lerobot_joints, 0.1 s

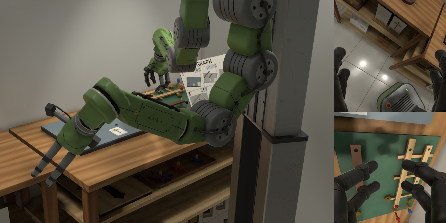R joints 91 8 25 65 30 -91 -10, 84 -738 128, 5 -35 -93, 57 -76 32, 34, tips 18 -25 146, 18 25 146, -18 25 146, -18 -25 146. L joints 22 -13 44 88 87 -126 102, 521 192 292, 41 -55 -73, -52 -80 31, 126, tips 18 74 147, 18 -74 147, -18 -74 147, -18 74 147. Torso joints 814. Base. Camera 508 1206 809, -22 -90 -38, -97 23 2
{"right_j1.pos": 91.2, "right_j2.pos": 7.8, "right_j3.pos": 24.7, "right_j4.pos": 64.7, "right_j5.pos": 30.4, "right_j6.pos": -91.1, "right_j7.pos": -9.8, "right_grip.pos": 27, "right_thumb_x.pos": 18.5, "right_thumb_y.pos": -25.0, "right_thumb_z.pos": 146.1, "right_index_x.pos": 18.4, "right_index_y.pos": 24.6, "right_index_z.pos": 146.1, "right_middle_x.pos": -18.4, "right_middle_y.pos": 25.0, "right_middle_z.pos": 146.3, "right_ring_x.pos": -18.4, "right_ring_y.pos": -24.6, "right_ring_z.pos": 146.2, "left_j1.pos": 21.6, "left_j2.pos": -13.3, "left_j3.pos": 44.1, "left_j4.pos": 88.0, "left_j5.pos": 87.1, "left_j6.pos": -126.4, "left_j7.pos": 102.1, "left_grip.pos": 100, "left_thumb_x.pos": 18.4, "left_thumb_y.pos": 74.0, "left_thumb_z.pos": 146.6, "left_index_x.pos": 18.4, "left_index_y.pos": -74.1, "left_index_z.pos": 146.5, "left_middle_x.pos": -18.4, "left_middle_y.pos": -74.1, "left_middle_z.pos": 146.5, "left_ring_x.pos": -18.4, "left_ring_y.pos": 74.1, "left_ring_z.pos": 146.5, "t1.pos": 813.5, "forward.pos": 0.0, "left.pos": 0.0, "turn_left.pos": 0.0}

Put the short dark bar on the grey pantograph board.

{"right_j1.pos": 94.2, "right_j2.pos": 14.5, "right_j3.pos": 25.1, "right_j4.pos": 56.4, "right_j5.pos": 34.0, "right_j6.pos": -101.5, "right_j7.pos": -5.1, "right_grip.pos": 26, "right_thumb_x.pos": 18.4, "right_thumb_y.pos": -25.1, "right_thumb_z.pos": 146.1, "right_index_x.pos": 18.4, "right_index_y.pos": 24.6, "right_index_z.pos": 146.1, "right_middle_x.pos": -18.4, "right_middle_y.pos": 25.5, "right_middle_z.pos": 146.2, "right_ring_x.pos": -18.4, "right_ring_y.pos": -25.2, "right_ring_z.pos": 146.1, "left_j1.pos": 21.6, "left_j2.pos": -13.3, "left_j3.pos": 44.1, "left_j4.pos": 88.0, "left_j5.pos": 87.1, "left_j6.pos": -126.4, "left_j7.pos": 102.1, "left_grip.pos": 100, "left_thumb_x.pos": 18.4, "left_thumb_y.pos": 74.0, "left_thumb_z.pos": 146.6, "left_index_x.pos": 18.4, "left_index_y.pos": -74.1, "left_index_z.pos": 146.5, "left_middle_x.pos": -18.4, "left_middle_y.pos": -74.1, "left_middle_z.pos": 146.5, "left_ring_x.pos": -18.4, "left_ring_y.pos": 74.1, "left_ring_z.pos": 146.5, "t1.pos": 813.6, "forward.pos": -0.1, "left.pos": 0.0, "turn_left.pos": 0.0}
